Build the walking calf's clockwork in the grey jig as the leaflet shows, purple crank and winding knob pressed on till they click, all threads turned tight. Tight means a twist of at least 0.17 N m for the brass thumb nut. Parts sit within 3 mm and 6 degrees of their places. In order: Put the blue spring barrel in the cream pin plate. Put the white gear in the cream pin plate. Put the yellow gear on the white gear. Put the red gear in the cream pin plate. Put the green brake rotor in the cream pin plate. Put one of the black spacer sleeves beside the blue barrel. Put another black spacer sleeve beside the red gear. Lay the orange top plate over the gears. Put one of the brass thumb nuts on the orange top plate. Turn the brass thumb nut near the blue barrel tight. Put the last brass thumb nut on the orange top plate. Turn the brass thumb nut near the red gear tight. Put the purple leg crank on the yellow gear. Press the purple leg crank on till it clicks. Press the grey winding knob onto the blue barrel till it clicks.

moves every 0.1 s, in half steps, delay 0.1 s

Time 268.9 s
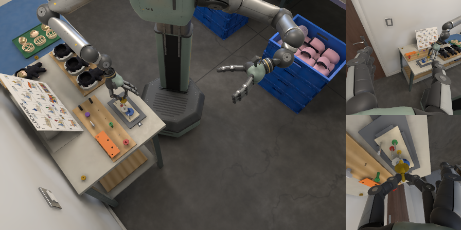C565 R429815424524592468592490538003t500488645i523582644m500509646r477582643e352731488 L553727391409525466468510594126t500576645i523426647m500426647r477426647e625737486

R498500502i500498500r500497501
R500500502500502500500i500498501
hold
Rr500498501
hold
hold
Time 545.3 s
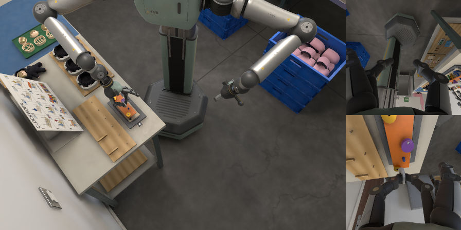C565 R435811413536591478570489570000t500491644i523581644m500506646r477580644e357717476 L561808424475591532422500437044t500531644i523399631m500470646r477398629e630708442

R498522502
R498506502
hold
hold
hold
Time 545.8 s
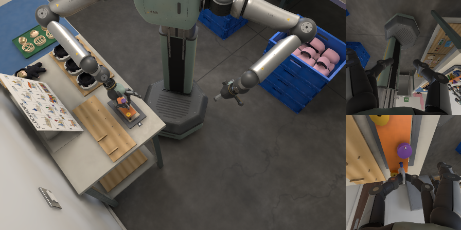C565 R436816414537591479570488570000t500491644i523579645m500506646r477580645e358720475 L561808424475591532422500437044t500531644i523399631m500470646r477398629e630708442

hold
hold
R500500502502500500500
R500500502504500498500
R498500500506498498500
R498500502508498498500
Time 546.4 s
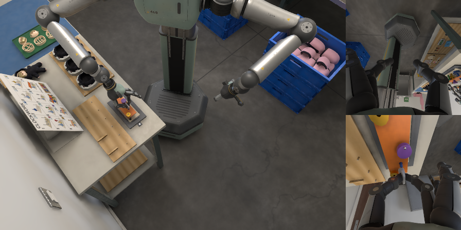C565 R436816413537591481570486570000t500491644i523579645m500506646r477580645e359720474 L561808424475591532422500437044t500531644i523399631m500470646r477398629e630708442

R500502502508498496500
R500502502506498496500
R500506502504498498500
R500508502i500499500m500453458r500499500
R500506502502498500500
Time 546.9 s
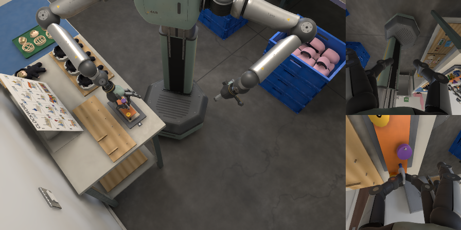C565 R436818413540591486568481571000t500491644i523578645m500506646r477579645e360721472 L561808424475591532422500437044t500531644i523399631m500470646r477398629e630708442

hold
hold
R498498502500502500500
hold
hold
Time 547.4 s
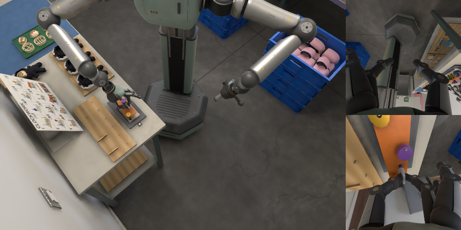C565 R436818413540591487568480570000t500491644i523578645m500506646r477579645e360721471 L561808424475591532422500437044t500531644i523399631m500470646r477398629e630708442

hold
R500506504
R500510504498498500500
R500512504
R500510502
R500512502
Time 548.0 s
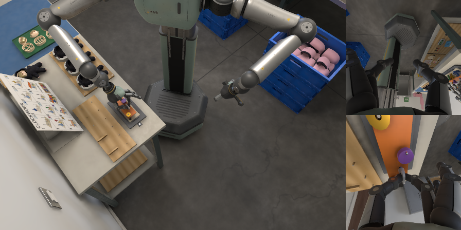C565 R436820414540591487568480571000t500491644i523578645m500506646r477579645e360722472 L561808424475591532422500437044t500531644i523399631m500470646r477398629e630708442

R498516502
R498522502e506504490
R500526504
R500530504
R500534504
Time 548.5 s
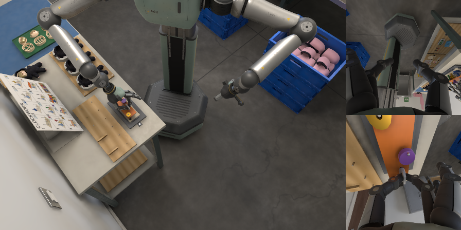C565 R436821413541590486567481571000t500493642i523578645m500508647r477579645e360721471 L561808425475592532422500437044t500531644i523399631m500470646r477398629e630708442

hold
hold
R500522506
R500512506
R500504506
R500498506
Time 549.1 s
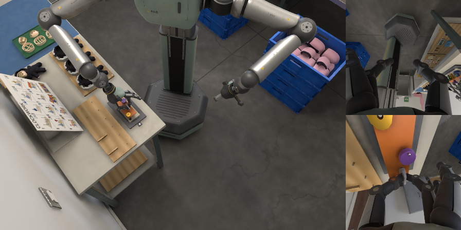C565 R436821413540590487567480571000t500493642i523578645m500508647r477579645e360721471 L561808424475591532422500437044t500531644i523399631m500470646r477398629e630709442

R502494506
R502492506
R500494504m500452459r500499500
hold
hold
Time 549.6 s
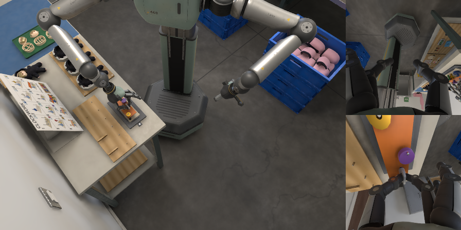C565 R436820413540591487568481571000t500492643i523578645m500507647r477578645e360721471 L561808424475591532422500437044t500531644i523399631m500470646r477398629e630708442

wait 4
R500500502
R500502502t500524485m500461472
R500502504t500509496m500485493
Rt500499500m500500501
Rm500501500
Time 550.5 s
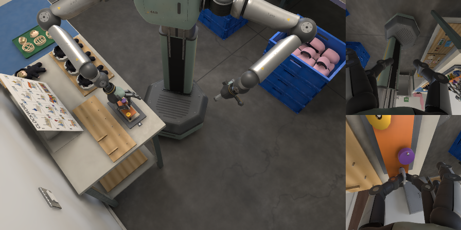C565 R436821413540591487568481571000t500492643i523578645m500508647r477577645e360721471 L561808424475591532422500437044t500531644i523399631m500470646r477398629e630708442

Rt500499500
Rm500500499
Rt500497500i500502499m500502499r500502499
Rt500492500i500509495m500508499r500509495
Rt500489501i500516491m500508499r500514493
Rt500489501i500517490m500505500r500518490
Rt500495501
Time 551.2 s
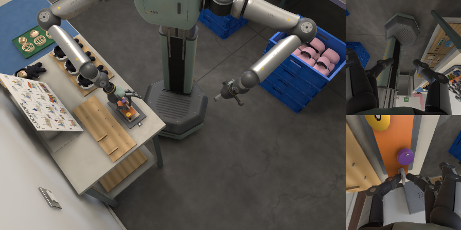C565 R436821414540591487568480571016t500483644i523589639m500516646r477588640e360721471 L561808424475591532422500437044t500531644i523399631m500470646r477398629e630708442

Rt500500501i500509493r500510492
Ri500507494r500506495
Rt500503500
Rt500502500
R500496502i500502499r500503497
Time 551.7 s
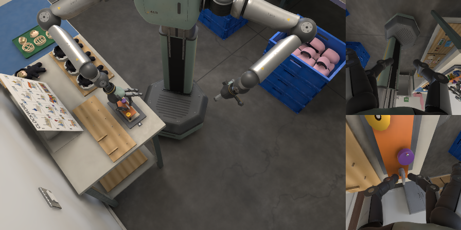C565 R436821414540591487568480571018t500481645i523601630m500517646r477601631e360721471 L561808424475591532422500437044t500531644i523399631m500470646r477398629e630708442

R500480502
R498458502
R498434506r500503497
R500418514t500497500m500502500
R503414532t500494500m500506500
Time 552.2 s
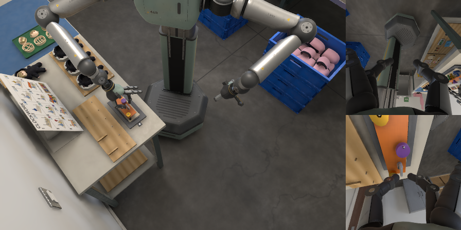C565 R436810414540591486568481571018t500482645i523603629m500517646r477600631e358716474 L561808424475591532422500437044t500531644i523399631m500470646r477398629e630708442

R504418550t500491500m500509500
R502426556t500489500m500511500e483462537
R502438552t500488500m500511500r500503497
R501474536t500487500m500512500
R501506520t500489500m500510500
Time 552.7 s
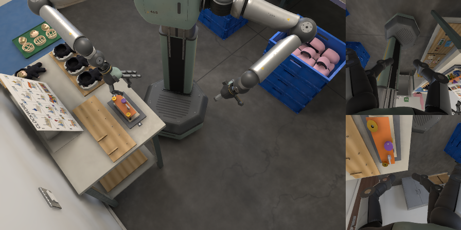C565 R436792425540591486568481571040t500471645i523603629m500528647r477601631e354708483 L561808424475591532422500437044t500531644i523399631m500470646r477398629e630708442

R500514508
hold
R500500502
hold
hold
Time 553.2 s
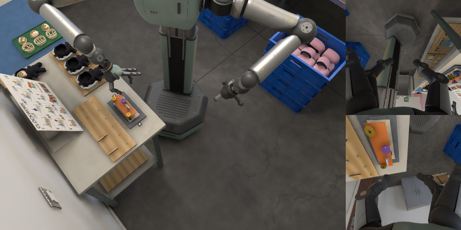C565 R437793428540591487568480571059t500461645i523603629m500538647r477601631e353709484 L561808424475591532422500437044t500531644i523399631m500470646r477398629e630708442

hold
hold
hold
hold
hold
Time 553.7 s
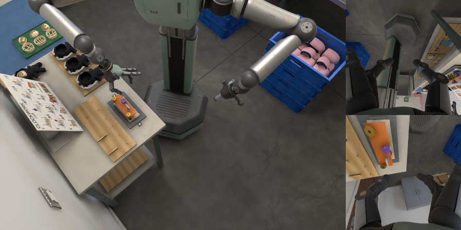C565 R437793428540591487568480571060t500461645i523603629m500538646r477601631e353709484 L561808424475591532422500437044t500531644i523399631m500470646r477398629e630708442

hold
hold
hold
hold
hold
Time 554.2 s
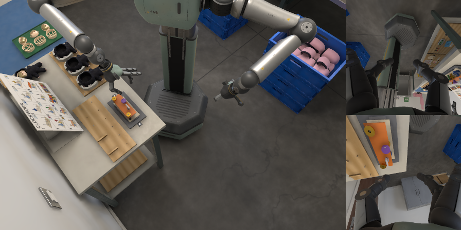C565 R437793428540591487568480571060t500461645i523603629m500538646r477601631e353709484 L561808424475591532422500437044t500531644i523399631m500470646r477398629e630708442

done
